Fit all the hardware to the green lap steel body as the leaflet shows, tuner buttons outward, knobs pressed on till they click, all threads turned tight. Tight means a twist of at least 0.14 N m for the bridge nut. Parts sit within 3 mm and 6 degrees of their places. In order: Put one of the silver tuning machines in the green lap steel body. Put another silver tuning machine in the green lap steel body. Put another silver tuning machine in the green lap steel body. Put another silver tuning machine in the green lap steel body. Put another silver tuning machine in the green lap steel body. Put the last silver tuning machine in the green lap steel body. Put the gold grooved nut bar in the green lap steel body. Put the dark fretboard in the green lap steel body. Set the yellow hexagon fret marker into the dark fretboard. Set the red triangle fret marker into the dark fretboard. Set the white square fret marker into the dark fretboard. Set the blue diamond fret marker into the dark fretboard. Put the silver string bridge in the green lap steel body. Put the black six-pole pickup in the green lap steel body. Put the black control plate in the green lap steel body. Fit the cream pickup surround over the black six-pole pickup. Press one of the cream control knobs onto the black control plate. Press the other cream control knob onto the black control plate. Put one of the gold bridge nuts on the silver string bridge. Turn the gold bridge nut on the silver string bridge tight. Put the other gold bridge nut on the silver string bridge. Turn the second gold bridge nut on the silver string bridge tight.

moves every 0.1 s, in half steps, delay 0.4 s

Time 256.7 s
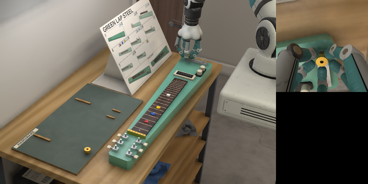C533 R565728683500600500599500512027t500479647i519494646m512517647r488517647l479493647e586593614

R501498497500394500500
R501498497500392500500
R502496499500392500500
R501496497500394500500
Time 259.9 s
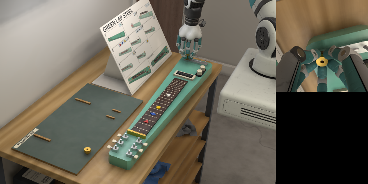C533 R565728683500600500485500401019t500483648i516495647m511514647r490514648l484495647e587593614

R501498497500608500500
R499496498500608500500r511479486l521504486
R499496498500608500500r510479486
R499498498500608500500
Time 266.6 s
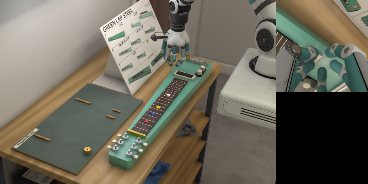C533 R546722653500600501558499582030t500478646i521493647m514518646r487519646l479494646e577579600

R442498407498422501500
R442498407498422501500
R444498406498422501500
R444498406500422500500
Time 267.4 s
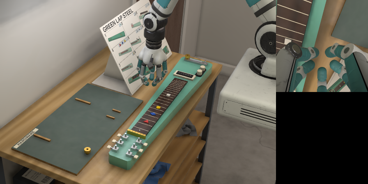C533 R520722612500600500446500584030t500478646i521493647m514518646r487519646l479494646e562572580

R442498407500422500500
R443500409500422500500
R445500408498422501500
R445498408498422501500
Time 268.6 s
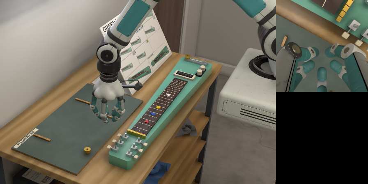C533 R482722552500600500428500431030t500478646i521493647m514518646r487519646l479494646e543577547

R473548455498460501500
R490546480499480503500
R498530494
R503514501
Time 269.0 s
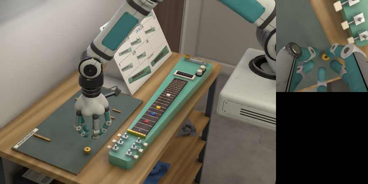C533 R471724534500600501470501405030t500478646i521493647m514518646r487519646l479494646e537584537

hold
hold
hold
hold
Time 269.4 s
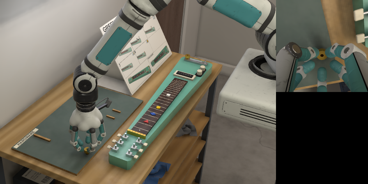C533 R467734528500600500489500401030t500478646i521493647m514518646r487519646l479494646e532592533

hold
R504496505
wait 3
R503504501
R503510501
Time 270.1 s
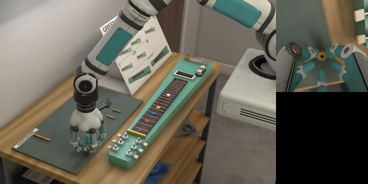C533 R467734528499600500489500401030t500478646i521493647m514518646r487519646l479494646e532592534

R503516501
R503516501
R503512501
R503504501500500500500
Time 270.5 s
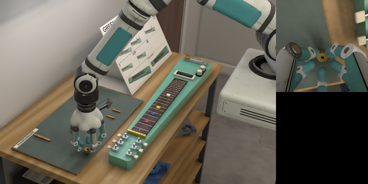C533 R467734529499600500489500401030t500478646i521493647m514518646r487519646l479494646e532592534

R503500501
hold
hold
R502500499t500502500i497501500m498498500r502498500l503501500
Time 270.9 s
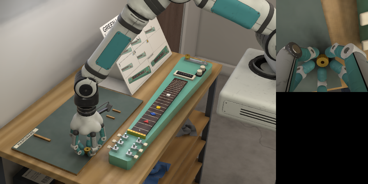C533 R467738529499600500489500401030t500478646i521493647m514518646r487519646l479494646e531595534

R504500498t500504500i495501500m497496500r503496500l504501500
Rl504501500
R503498501t500504501i495501500m497496500r503496500l504501500
Rt500504501i495502500m497496500r503496500l504501500
Rt500504500i499500500m498498500r503496500l501500500
Rt500502499i497501499m498498499r501498499l503501499
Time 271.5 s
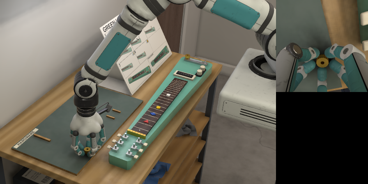C533 R467738529500600500489500401026t500480646i519494647m512517647r488517647l481494646e531595534

Rt500505497i492502496m496494496r504494496l508502496
R503496501t500508495i488504493m493490493r507491493l512504493
R503490501
R505472502
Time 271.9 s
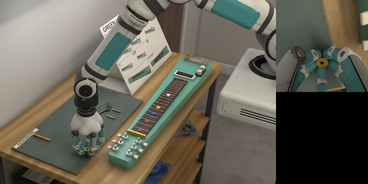C533 R467738529500600500489500401018t500483647i517495648m510514648r490514648l483495647e531595534

R509454507i489503494
R522436528
R540432550
R561446574
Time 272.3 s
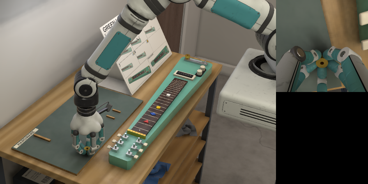C533 R467737529500600500489500401016t500484646i515495647m510513646r491513646l484495646e531595534

R577470591
R583488600
R583496602
R583498602
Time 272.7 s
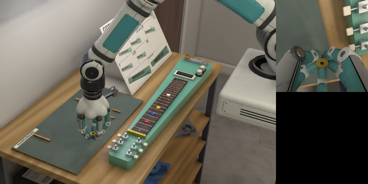C533 R473724536499600500489500401016t500484646i515495647m510513646r491513646l484495646e537584537

R583498602
R584498604
R584498604
R583498602
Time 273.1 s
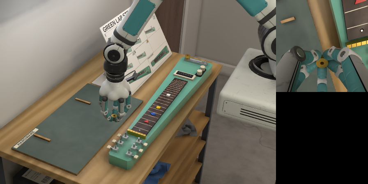C533 R490722557499600500489500401016t500484646i515495647m510513646r491513646l484495646e545575548

R583498602i489502494
R583498602
R583500602
R583498602
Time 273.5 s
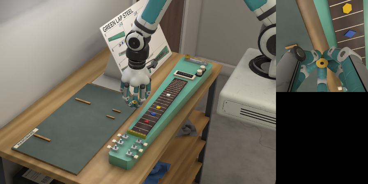C533 R508722579499600500489499401016t500484646i515495647m510513646r491513646l484495646e553570560

R583498602
R584498604m492492495
R582500604
R582498603
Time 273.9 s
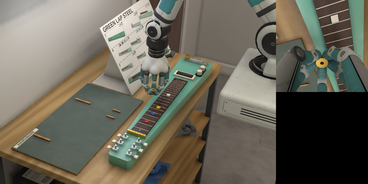C533 R525722601499600499489499401016t500484646i515495647m510513646r491513646l484495646e562569573

R582498603
R582498603
R582500603
R582500603
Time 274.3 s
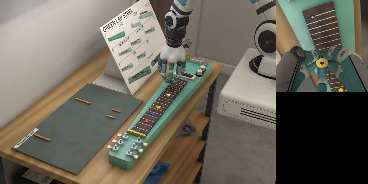C533 R543722623499600499489499401016t500484646i515495647m510513647r491513646l484495646e572569585

R583498602
R583498600
R579498597
R569498584
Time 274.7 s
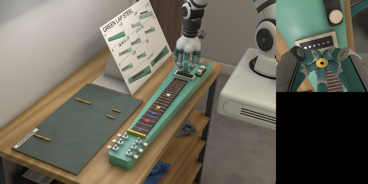C533 R560722645499600499489499401016t500484646i515495647m510513647r491513646l484495646e582572595

R555498566
R534504540
R516508517
hold
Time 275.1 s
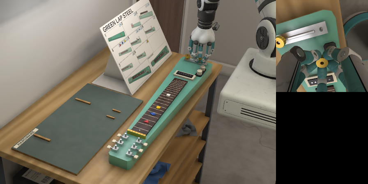C533 R578722667499600499489499401016t500484646i515495647m510513647r491513646l484495646e592578605

hold
hold
R501498497
hold
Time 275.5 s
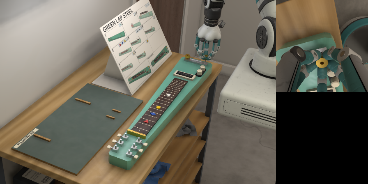C533 R584724674499600500489499401016t500484646i515495647m510513647r491513646l484495646e596583610

Ri488502494m492491494r506492495l510504495
R500498496
R500498494
hold
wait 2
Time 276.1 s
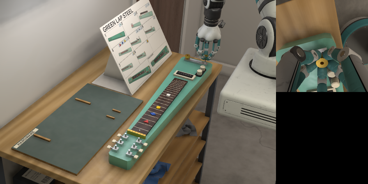C533 R584724674500600500489500401016t500484646i515495647m510513647r491513646l484495646e596583610

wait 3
R501498497
R501500497
R503504497
R503504497
R501502497
R501502497
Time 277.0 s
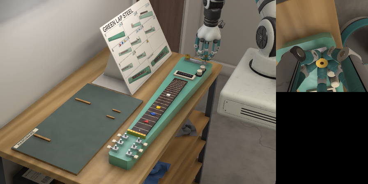C533 R584724674500600500489500401016t500484646i515495647m509513647r491513646l484495647e596583610

R501504497
R501504497
R501502497
R501504497
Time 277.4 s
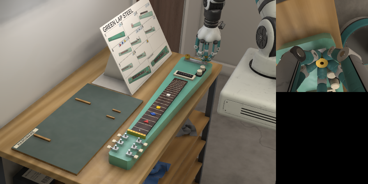C533 R584725674499600500489500401016t500484646i515495647m509513647r491513646l484495647e596583610

R501504497
R499504498
R499502498
Rt500506497i489501494m492491493l511503494
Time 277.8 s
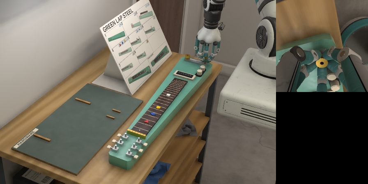C533 R584726674500600500489500401016t500484646i515495647m509513647r491513646l484495647e596584611

hold
hold
R501498497500542500500
R501498497500584500500
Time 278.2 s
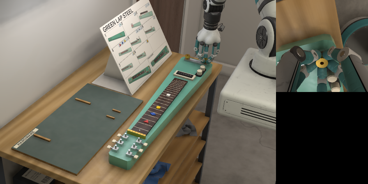C533 R584728674500600500489500401016t500484646i515495647m510513647r491513646l484495647e596585611

R501498497500602500500
R499498498500604500500
R499498498500604500500
R501498497500604500500
R501498497500604500500
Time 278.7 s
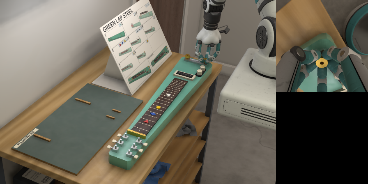C533 R584728674500600500451500413016t500484646i515494647m510513646r491513646l484495647e596585611

R501498497500604500500i489503494m492492494l511504494
R501498497500604500500
R501498497498606501500
R501498497498608501500
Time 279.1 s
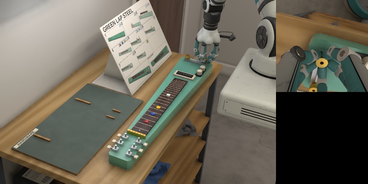C533 R584728674500600500404500471016t500484646i515494646m510513646r491513646l484495647e596585611

R501498497500608500500
R501498497500608500500
R501498497500610500500
R501498497500610500500
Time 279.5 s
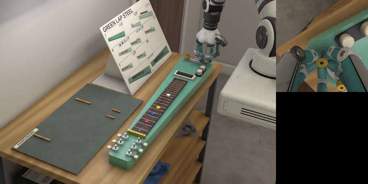C533 R584728674500600500411500546016t500484646i515494647m510513646r491513646l484495646e596585611

R499498498500608500500
R499498498501608502500
R501498497500608500500
R501498497500610500500i490504495r505492495l511503494
